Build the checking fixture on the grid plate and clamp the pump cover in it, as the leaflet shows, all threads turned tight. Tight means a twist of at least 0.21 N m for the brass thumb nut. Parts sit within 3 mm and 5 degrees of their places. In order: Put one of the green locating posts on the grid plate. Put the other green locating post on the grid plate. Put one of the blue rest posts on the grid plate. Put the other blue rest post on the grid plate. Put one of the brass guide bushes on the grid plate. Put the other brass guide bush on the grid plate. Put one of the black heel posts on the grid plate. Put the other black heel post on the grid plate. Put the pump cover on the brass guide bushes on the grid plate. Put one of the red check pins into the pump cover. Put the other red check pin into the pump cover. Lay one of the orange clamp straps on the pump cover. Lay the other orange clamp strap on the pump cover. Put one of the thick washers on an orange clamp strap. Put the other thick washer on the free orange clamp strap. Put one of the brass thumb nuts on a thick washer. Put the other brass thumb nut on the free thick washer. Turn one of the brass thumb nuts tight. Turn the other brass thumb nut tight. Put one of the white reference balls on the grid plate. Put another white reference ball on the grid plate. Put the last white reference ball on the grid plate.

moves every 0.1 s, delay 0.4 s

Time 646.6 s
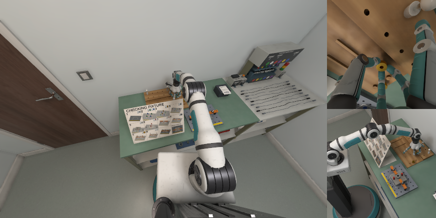C554 R528702437500600500600500509023t500482646i603467637m512516646r488517646l398467638e536596345

R529489458500505500500i493502504l505502503
R529488458500506500500i495502503l504501502
R530486458499507500500
R529485458499507500500
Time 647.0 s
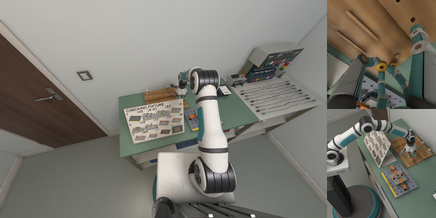C554 R539695421500600500600500504023t500482646i596469642m512517646r488517646l406469643e541575338

R528484458499508500500
R527484457499508500500
R526485457499507500500
R523488459499506500500
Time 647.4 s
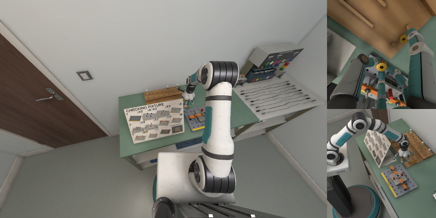C554 R552690403500600501600500495023t500482646i590471645m512517646r488517646l410471645e547560328

R519493464500505500500
R513500474i499500500r507491494
R508504485499501500500
R503504493499501500500
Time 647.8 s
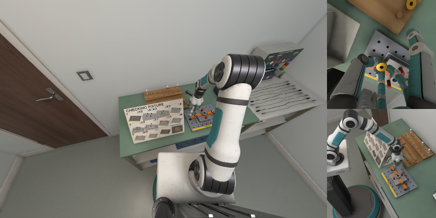C554 R563683384500600500599501484023t500482646i590471645m512517646r488517646l410471645e552548316

hold
hold
hold
R500500500500500499500
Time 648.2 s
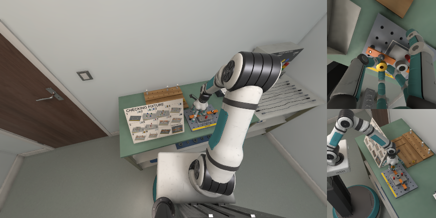C554 R568684375499600500598501480023t500482646i589471645m512516646r489517646l410471645e554543310

R500502501
R500504501499500499500
R500504500
R500504499
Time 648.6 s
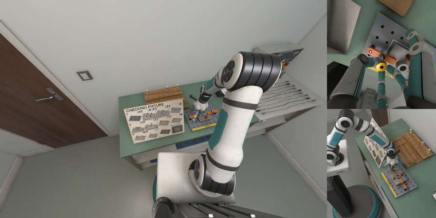C554 R567684375500600500598500479023t500482646i589471645m512516646r489517646l410471645e554543310

R501503499
R501504499t500507497m495493496r505495497l501501500
R500504499
R500504499t500508496
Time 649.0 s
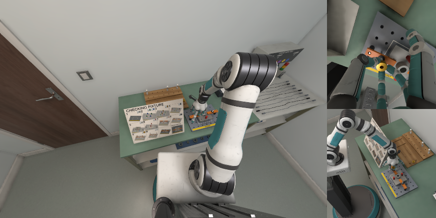C554 R567686375501600499598499479023t500482646i589471645m512516646r489517646l410471645e554545312

R501504499
R501504499
R501504499
hold
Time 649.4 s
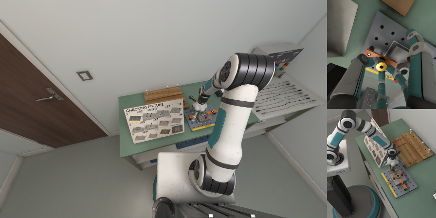C554 R567688375501600499598499479024t500481647i589471645m512516646r489517646l411472645e554546313

R501501499t500510495m494492495r505494496
R501499499t500512494m493491494r506492495
hold
hold
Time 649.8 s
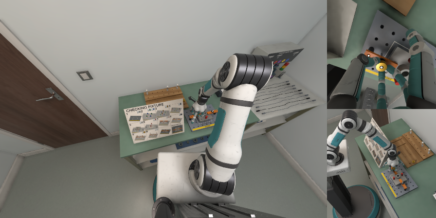C554 R567690375501600499598499479023t500481646i589471645m512516646r489517646l411472645e555547315

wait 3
Rt500507497m496495497r504496497
Rt500501500m500499500r500499500
Rt500499500m500501500r500501500
Rm500501500r500501500
Rt500499499m500501499r500501499
R500500500m501501500r499501500
Rt500497500i502499499m502503500r498503500l498499499
Rt500497500m502502500
Rt500497500i504499498m501501500l496499498
Rt500498500i512496493m501501500r499500500l487496493
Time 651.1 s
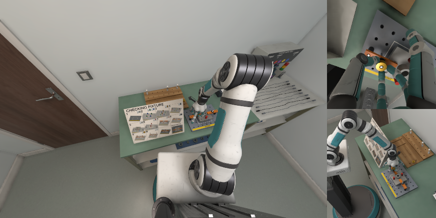C554 R567690375501600499598499479027t500479646i589471645m513517646r488518646l411472645e555547314

Ri513496492l484495490
Ri513496492m501501501r499500501
R501496499i510497493l490496492
R501489499i508497494l493497494
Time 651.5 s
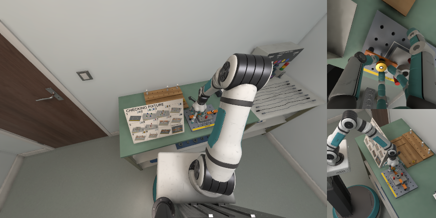C554 R567690375501600499598499479033t500476646i591470644m514519646r486520646l409471644e555547315

R499484503i507498494l495498496
R497484513l496499497
R494489525
R492494536
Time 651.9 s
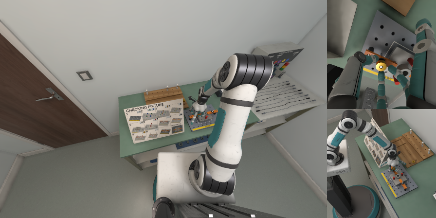C554 R567689375501600499598499479035t500475646i607465634m515520647r485521647l393465633e555546314

R491498540
R491501537
R494503528
R496506517
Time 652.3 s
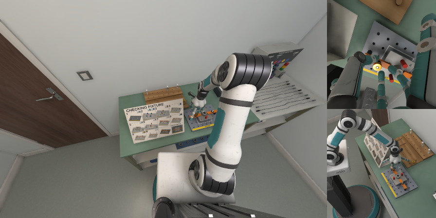C554 R565683384501600499598499479035t500475646i612464630m515520647r485521647l387463629e553546314

R499506507
R500503502
hold
hold
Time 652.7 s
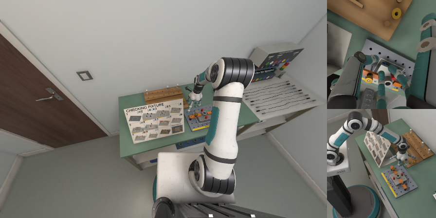C554 R562684398501600498598499479035t500475646i612464629m515520647r485521647l387463629e552553322

hold
Rt500497501i499500501m501502501r499502501l501500501
Rt500483505i494502505m509513504r490513504l506502505
Rt500462506i484505512m523532506r477532506l516505512
Rt500450502i477507515m532544501r468544501l523507515
Rt500455495i479507512m529540495r471540495l521507512
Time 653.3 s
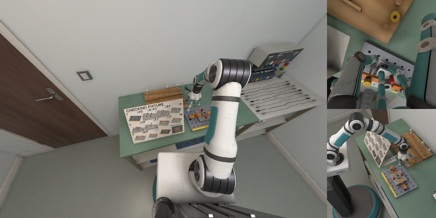C554 R562686399501600499598499479035t500475646i612464629m515520647r485521647l387463629e552555324

Rt500471494
Ri494502503
Rt500494498
Rt500498499
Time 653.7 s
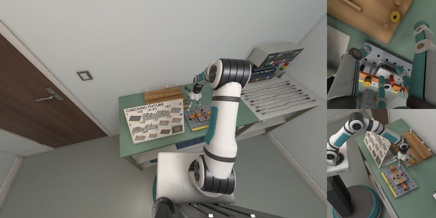C554 R562686399501600499598499479104t500439653i599468640m535548653r465548653l401468640e552555324

hold
R500498501500496501500t500506500i497501500m498497500r502498500l504501500
R498494504500487501500t500510500i493502500m496494500r504495500l507502500
R496494509501478500500t500512500i491503500m494492500r506492500l509503500
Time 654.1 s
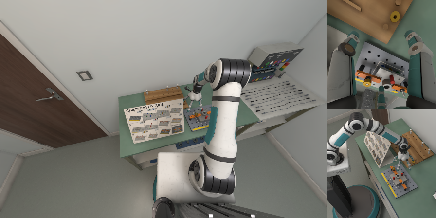C554 R562686399501600499598499479158t500410647i586472646m553572647r447572647l414472646e552555324

R494498514501470500500t500510500i490503500m494492500r506492500l509503500
R493503516500466501500t500507500i490503500m494492500r506491500l510503500
R493505515500465501500t500505500i490503500m494492500r506491500l510503500
R494506514500465500500t500504500i490503500m493491500r506491500l511504500
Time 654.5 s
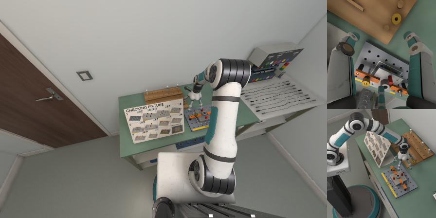C554 R561685400500600499599500484158t500413647i584473647m551571647r448571647l417473647e552556324

R494506513500465500500t500505500i490503500m493491500r507491500l511504500
R494506513500465501500t500506500i490503500m493491500r507491500l511504500
R495507512501465501500t500507500i490504500m493491500r507491500l511503500
R495507512501465500500t500508500i489504500m493491500r507491500l511503500
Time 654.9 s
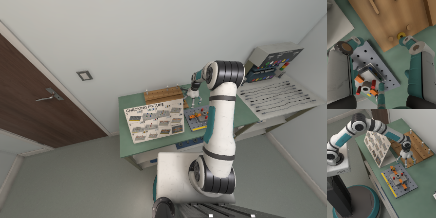C554 R558686407500600499593500536131t500426647i570477647m543559647r457559647l430477647e551560328

R494507512501465500500t500508500i489504500m493490500r507491500l511503500
R494508512500465501500t500509500i489503500m493490500r507491500l511504500
R495507512500465501500t500509500i489503500m493490500r507490500l511504500
R495508512501465500500t500509500i489503500m493490500r507490500l512504500
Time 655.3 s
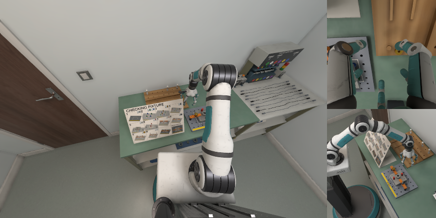C554 R556689413500600499562501579108t500433647i558481647m535548647r465549647l443482647e550565332

R495509512501465500500t500510500i489504500m493490500r507490500l512504500
R495510513501466500500t500510500i488504500m493490500r507490500l512504500
R494512513501467500500t500511500i488504500m493491500r507490500l511504500
R495512510500471500500t500511500i494502500m497495500r503495500l505502500
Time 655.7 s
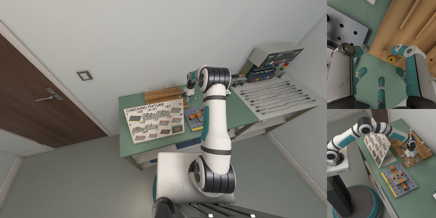C554 R553693419499600499513501599083t500444647i545485647m527537647r473538647l456486647e548571336

R498509505500480500500t500511500i494502500m497496500r503496500l505501500
R500506502501489500500t500511500
R500502500501495500500t500504499i494502498m496495498r504495498l506502498
Rt500515493i477507488m487482488r514481488l522507488
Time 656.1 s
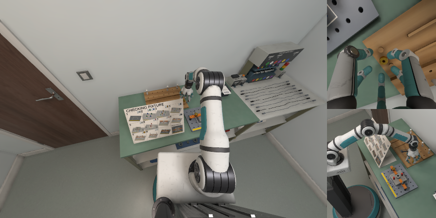C554 R550698425500600500462500593056t500457647i532490647m519526647r481526647l470490647e547578340

Rt500503500i500500499m501500500r500500499l499500500
Rt500504499i495502498m498497498r503496498l504501498
R502502499t500494503i511497505m507510505r493510505l489496505
R502508499500501500500t500498501i506498503m503505502r496505503l494498502
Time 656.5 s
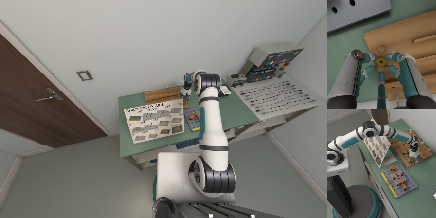C554 R550701427500600500444500583042t500469647i527491647m516522647r484523647l474491647e547582341

R502512498t500499502i507498503m504506503r496506503l493498503
R501511498
R501507499
hold
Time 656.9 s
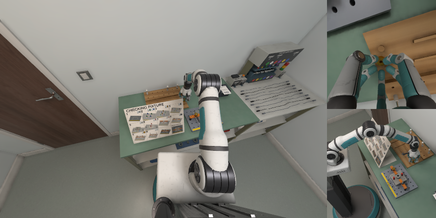C554 R550701427500600500444500583028t500474645i519494644m512516644r488516644l481494644e547582341

hold
hold
Rt500504500i497501500m498497500r501497500l503501500
Rt500506500i495501500m497496500r503496500l505502500
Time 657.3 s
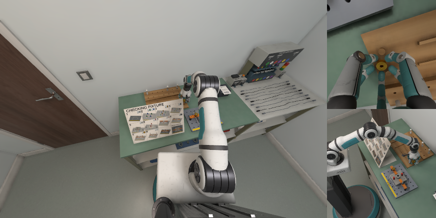C554 R550706427500600500444500583038t500473647i525492647m516522647r485522646l475492646e547585343

Rt500506500m497496500
Rt500504500i495501500m497496500r503496500l505502500
Rt500503499i496501499m498497499r502497499l504501499
Rt500508496i490503495m494492495r506492495l510503495
Rt500512494i485505492m491487492r509487492l514505492
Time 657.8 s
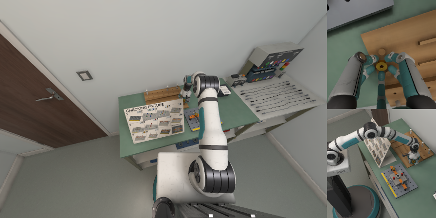C554 R550706427500600500444500583035t500475647i524492647m515521647r485521647l475492647e547585343

Ri485505492m491487492r509487492l514505492
R501494498t500511494i486505492m491487492r509487492
R502485497500498501500l514504492
R510477493500493501500
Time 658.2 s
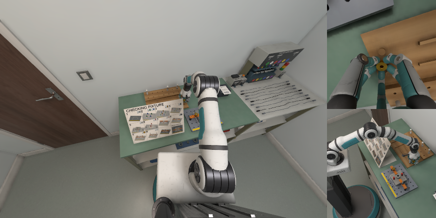C554 R550706427500600500444500583025t500480647i519493646m512517646r488517646l481494646e547585343

R523474483500486500500m490487492
R534476474500480500500t500511494i485505491m490487491r510486491l515505492
R541480469500476500500t500513493i483506490m489485490r511485490l516505491
R543484468500473500500
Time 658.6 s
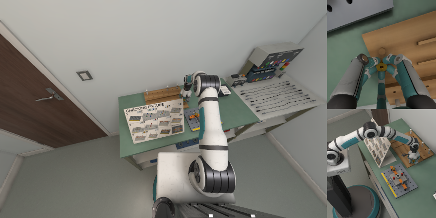C554 R550704426499600500443500582023t500482646i518494646m512516646r488516646l482494645e547583342

R544485468500471500500
R543486467500470500500
R543486467500470499500
R543486467499471499500
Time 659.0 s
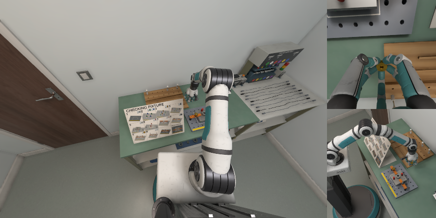C554 R563694417499600500423499564023t500482646i518494645m512516646r488516646l482494645e553570335

R543485468499472500500
R542487469500474500500
R540490470500477500500
R532495475500482499500
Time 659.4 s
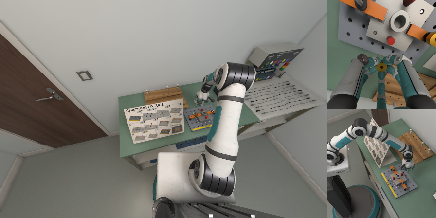C554 R582688403499600501403499524023t500482646i518494645m512516646r488516646l482494645e562560326

R521501483500488499500
R511504491500493500500
hold
hold
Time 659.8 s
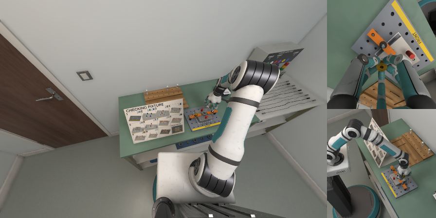C554 R600683389499600500401499485023t500482646i518494645m512516646r488516646l482494645e569554318

hold
R500499499
hold
hold
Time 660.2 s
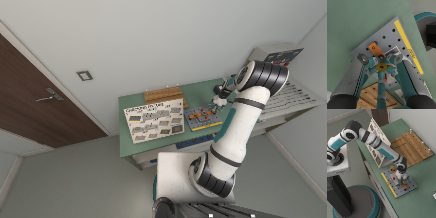C554 R606684385499600500404499473023t500482646i518494645m512516646r488516646l482494645e572554316

hold
R499500499
Rl516506491
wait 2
R500499499
R501501500500500499500
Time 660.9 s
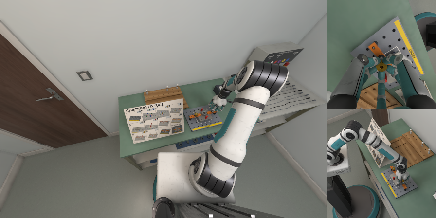C554 R606684385499600500404499474023t500482646i518494645m512516646r488516646l482494645e572554317

R501503500
R500504499
R500504499
R500504499
R500503499
R500503499
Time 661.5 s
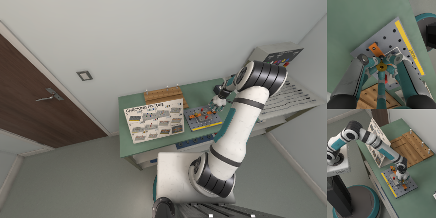C554 R606685385500600500404500473023t500482646i518494645m512516646r488516646l482494645e572554317

R499504499
R499504499i484506491m488486490r512485490
R500503499
R500503499
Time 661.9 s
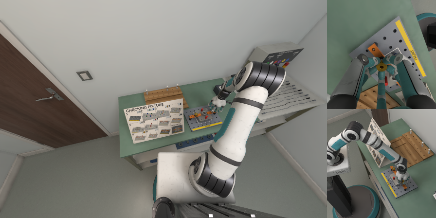C554 R606688385500600500404500474023t500482646i518494645m512516646r488516646l482494645e573555318

R500503499
R500499499
hold
hold
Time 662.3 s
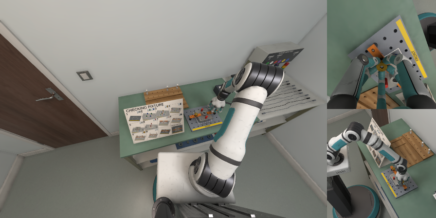C554 R606690385500600500404500474023t500482646i518494645m511516646r489516646l482494645e573556319

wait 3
R500499499500501500500
R500499499500502500500
R500499499500504500500
R500499499500509500500
R500499499500526500500
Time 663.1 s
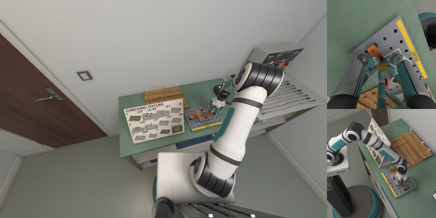C554 R606690385500600500404500474023t500482646i518494646m511516646r489516646l482494645e573557319

R500499499500543499500
R500499499500551499500
R499499499500553500500
R500499500500553500500
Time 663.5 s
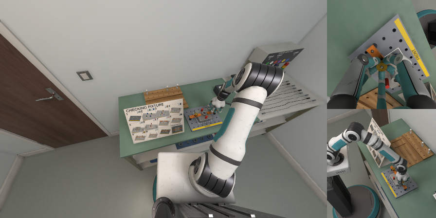C554 R606690385500600500402500481023t500482646i518494646m512516646r489516646l482495645e573557319

R500499500500553500500t500512493r511484489l515506491
R500499500500553500500
R500499500501553500500
R500499500501553499500
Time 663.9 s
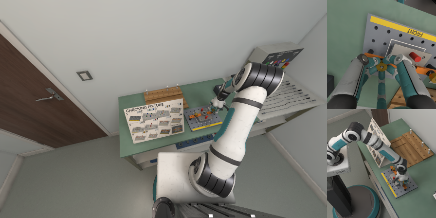C554 R606690385500600500413500550023t500482646i518494646m512516646r489516646l482495645e573557319

R500499500500550499500
R500499500500538500500
R500499500500524500500
R500499500500518500500
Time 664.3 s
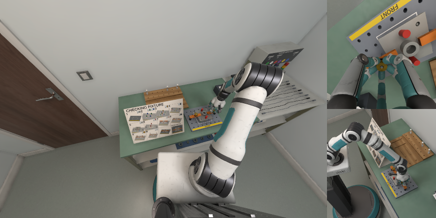C554 R606690385500600500475500597023t500482646i518493646m512516646r489516646l482495645e573557319

R500499500501517500500
R500499500501517500500
R500499500500519500500
R500499500500530500500
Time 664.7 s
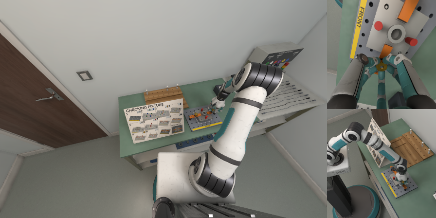C554 R606690385500600499532500595022t500482646i518493646m512516646r489516646l482495645e573557319

R500499500500544500500i484508490m487487489r510485489l515505491
R501499500500551499500
R501499500500553499500
R501499500501553500500
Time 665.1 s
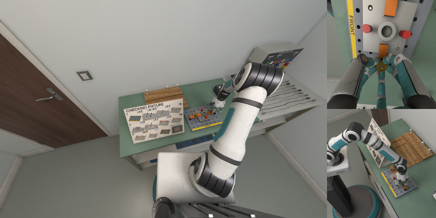C554 R606690385500600500557500582022t500481646i518493646m512516646r489516646l482495645e573557319

R501499500501553500500
R501499499500553499500
R501499499500552499500i485506491m489487491r512485490l516506491
R501499499501552500500
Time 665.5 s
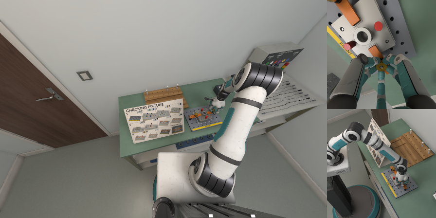C554 R606690385500600499597500525022t500481646i518494645m511516645r488516645l482494646e573557319

R501499499501551500500
R501499499500540500500
R500499499500526500500
R500499499500519499500
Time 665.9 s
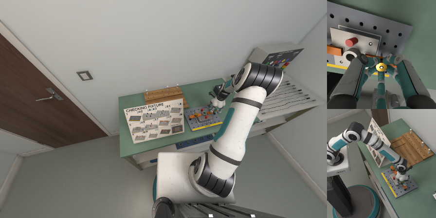C554 R606690385500600499586499448022t500481646i518494645m511516645r488516645l482494646e573557319

R500499499500517499500t500510495i487505493m490488492r510487491l513506493
R500499499500517500500t500508496i490504495m492491494r509489493l510505495
R501499499500518500500
R501499499500529500500
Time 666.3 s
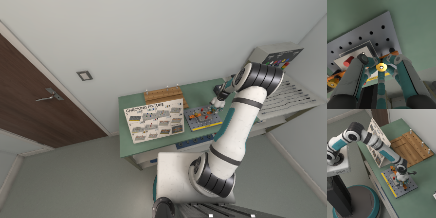C554 R606690385500600500542500409023t500482646i518494645m511516646r488516646l482494646e573557319

R500499499500541500500t500509496i489505494m491490493r509488492l512505494
R500499499500532500500t500511495i487505493m490488492r510486491l514505493
R500499499500514500500t500512494i485506491m489486490r511485489l515506491
Rt500508495i490504494m492490493r508489492l511504494
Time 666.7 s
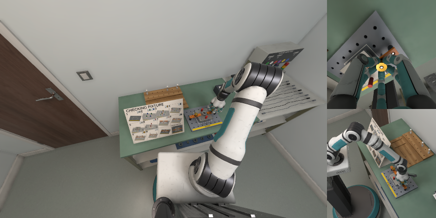C554 R606690385500600500516500401023t500481646i518494646m511516646r488516646l481494646e573557319

Rt500508496i490504495m492491494r508489493l510504495
Rt500507497i492504496m493492495r507491495l509503496
R500499499500499500500t500503499i496502498m497496498r503496498l504501498
R500500499500498500500t500501500i499500500m500499500r500499500l500500499
